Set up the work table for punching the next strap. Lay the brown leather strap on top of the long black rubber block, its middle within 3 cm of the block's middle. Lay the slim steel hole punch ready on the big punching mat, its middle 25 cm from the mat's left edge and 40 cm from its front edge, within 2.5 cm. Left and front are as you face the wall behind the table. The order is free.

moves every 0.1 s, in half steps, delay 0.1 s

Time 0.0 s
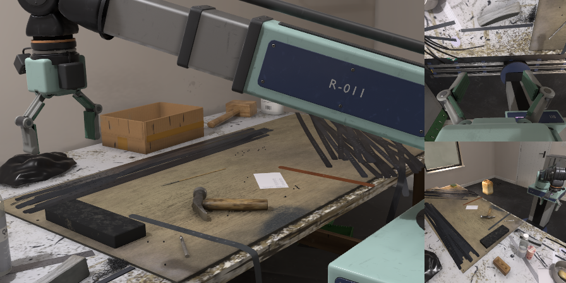C514 R442552462500600500567500575096e465502456

hold
R505506508500502500500
R515518523500506500494
R529534546500512500500
R544548567500518500483
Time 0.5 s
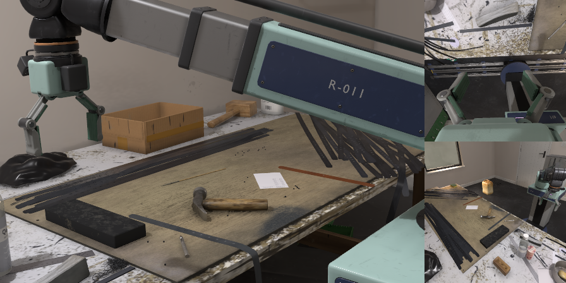C514 R443553464500600500568500573096e466503457

R557560582500524500500
R562568592500526500483
R566572596500528500500
R566574598500528500487
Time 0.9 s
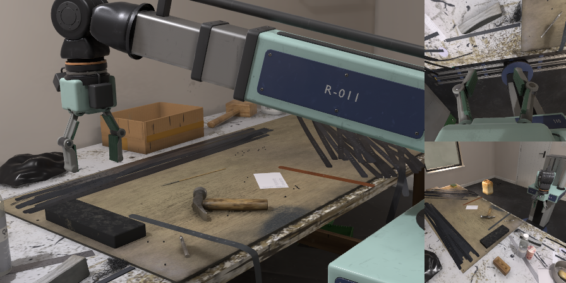C514 R452563477500600500576500564067e473511467

R568574601500530500500
R568574601502530500487
R568574601502528500500
R568574599502528500491
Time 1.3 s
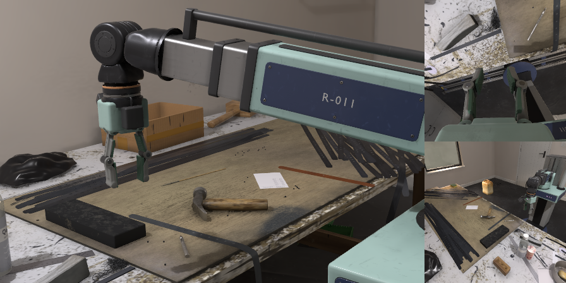C514 R464576495500600499587501550044e485523483

R568574599502528500500
R566576598500528498500
R564580594500528498500
R560588590500528498500
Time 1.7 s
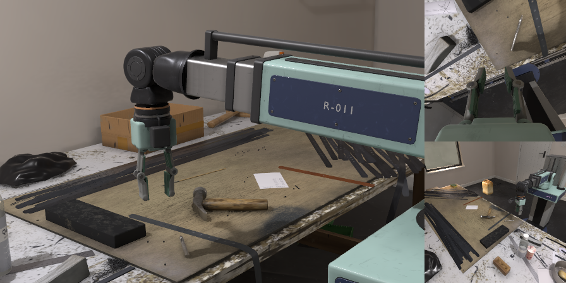C514 R473586508500600499593501538037e492530492

R553596580502528500500
R544606565502528500500
R531600544502522500500
R518586525502516500500
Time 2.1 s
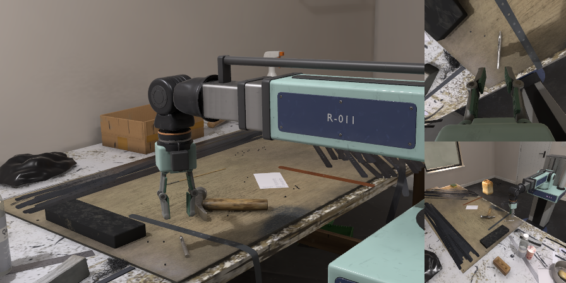C514 R482604521500600499598500522037e500546504

R509560513
R504534504
R502516500500502500500
R500506500
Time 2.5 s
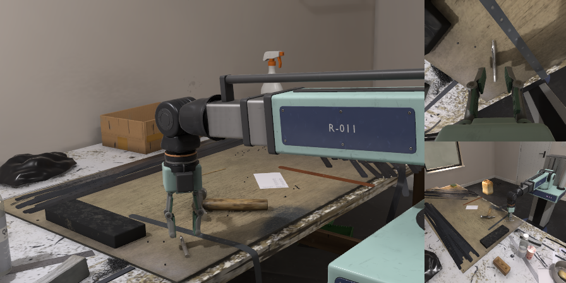C514 R483611523500600500598500518037e501552505

hold
hold
R500502500
R498516500
R496530502500500500494
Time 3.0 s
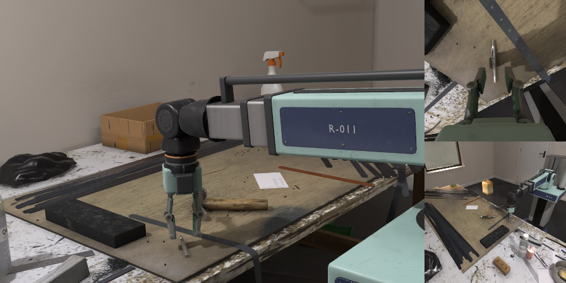C514 R483612523500600500598500518037e501553506

R496536504
R496532504500500500488
R496524502
R498516502
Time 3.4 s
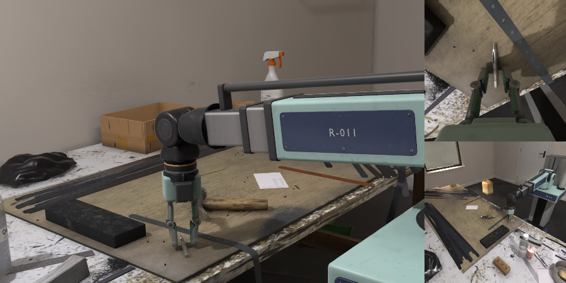C514 R482617523500600500598500518024e500557506

hold
hold
hold
R500500500500500500476
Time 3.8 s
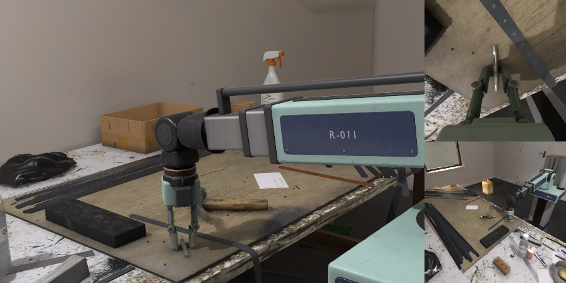C514 R482618523500600500598500518024e500558506

hold
hold
hold
hold
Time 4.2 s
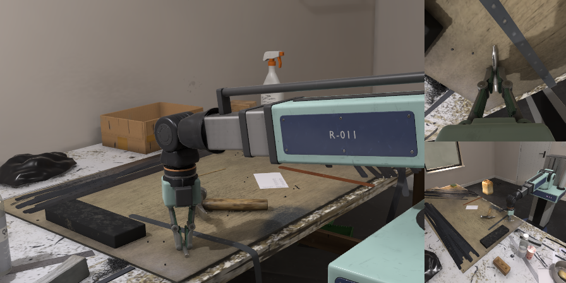C514 R482618523500600500598500518007e500558506

hold
R500494500
R500480500
R500458502
R498434504
R495426510
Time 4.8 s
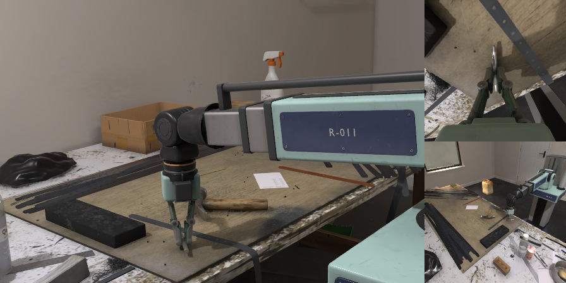C514 R482615523500600500598500518007e500556506

R491428517
R491446519
R493468516
hold
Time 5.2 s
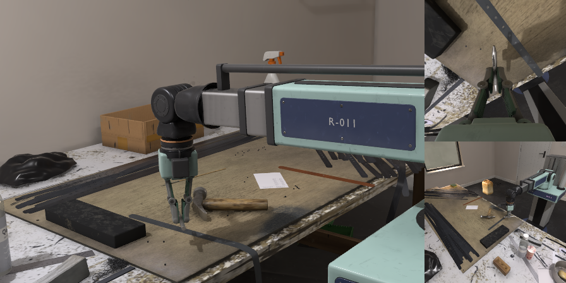C514 R481604526500600500598500518007e499547508

hold
hold
hold
R491496519
R481492543
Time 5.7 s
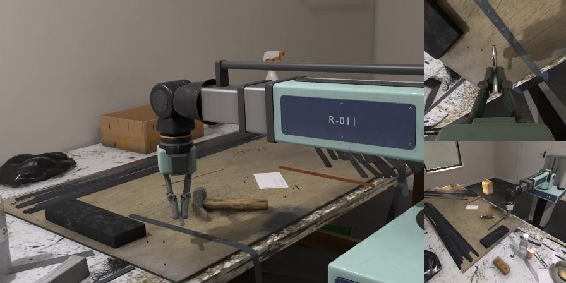C514 R480603527500600500598500518007e498545510

R467488574
R455486599
R446486619
R440490628
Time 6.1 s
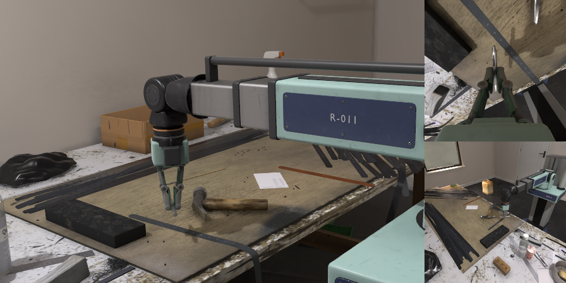C514 R475601538500600500598500518007e494544518

R439494634
R439496636
R439498636
R437498634
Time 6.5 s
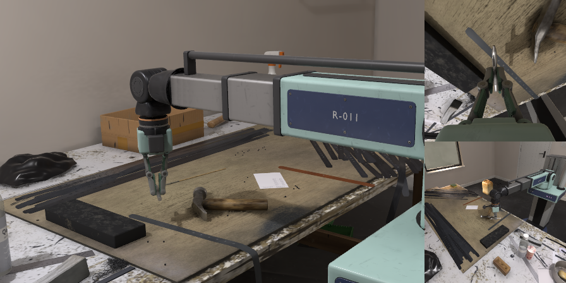C514 R466600559500600499598500518007e484543538

R439500634
R437502634
R439508634
R441518630
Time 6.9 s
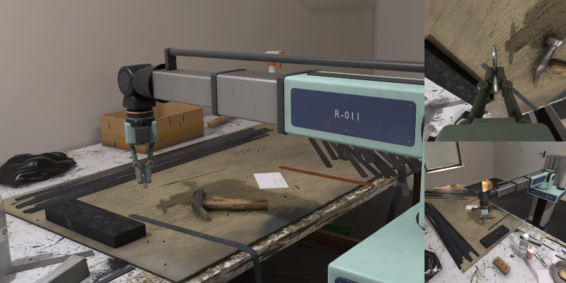C514 R456600580500600499598500518007e473543559

R449544613
R458570591
R472582558
R486580533
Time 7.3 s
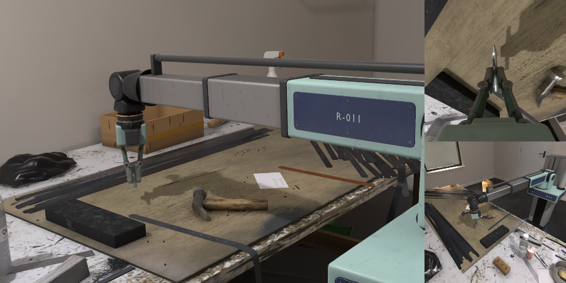C514 R448607598500600499598500518007e464548577

R493562514
R498548506
R500530502
R500516500500500500537
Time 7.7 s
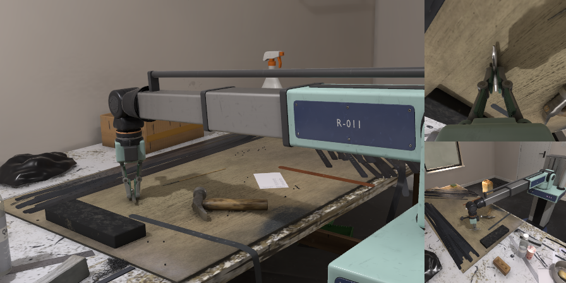C514 R447618600500600500598500518007e462559581

hold
hold
hold
hold
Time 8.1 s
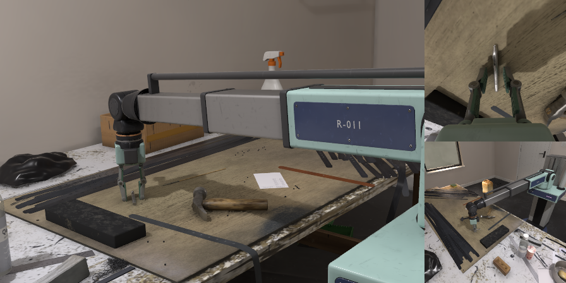C514 R447619600500600500598500518044e462560581

hold
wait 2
R502478502
R506454502
R524422508500494500500
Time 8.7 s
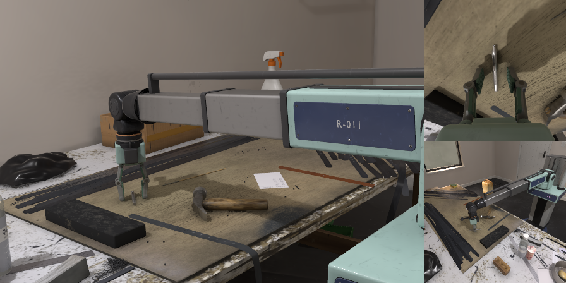C514 R447617601500600500598500518044e462559581

R549406513500488500500
R583414523500484500500
R610432529500482500500
R628458534500480500500
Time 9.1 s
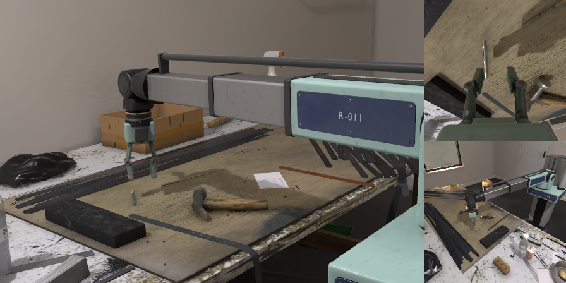C514 R458603604500600500597500525044e472546583

R638478537500480500500
R644490539500480500500
R646498540500480500500
R646500540500480500500
